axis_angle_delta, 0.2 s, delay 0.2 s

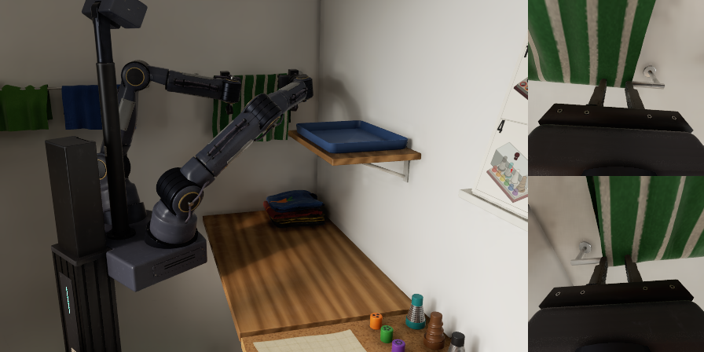R 716 -42 577, 54 84 9, -84 54 0, 31. L 499 96 576, 55 83 9, -83 55 0, 34. Base. Camera -755 -1337 729, 69 67 -27, 69 -72 -1

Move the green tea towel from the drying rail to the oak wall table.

right position: 0.1 0.2 0.0; rotation: -0.58 -0.79 -0.19 0.1
left position: 0.1 0.2 0.0; gripper: 3.1
base: 0.0 0.0 0.0
